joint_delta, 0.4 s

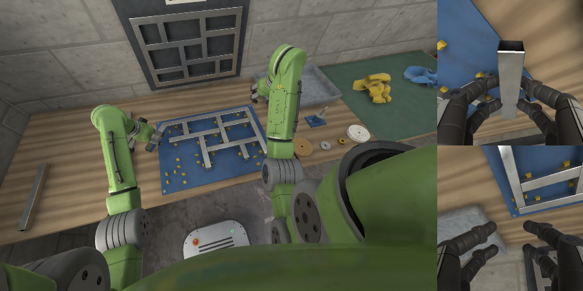R joints 16 -10 79 65 130 134 40, 586 -334 180, 44 -13 -89, 27 96 0, 35, tips 18 -25 146, 18 26 146, -18 25 146, -18 -25 146. L joints 1 -23 83 55 54 -118 -85, 572 148 74, 32 -24 -92, 60 80 0, 19, tips 18 17 146, 18 -18 146, -18 -18 146, -18 17 146. Torso joints 659. Base. Camera 126 -18 663, 49 -13 -86, -25 -97 0

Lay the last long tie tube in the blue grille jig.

R500500500500500500500499t500500500i500499500m500500500r500500500 L479450524525578440404485t500485494i500523490m500523490r500477490 B500500500
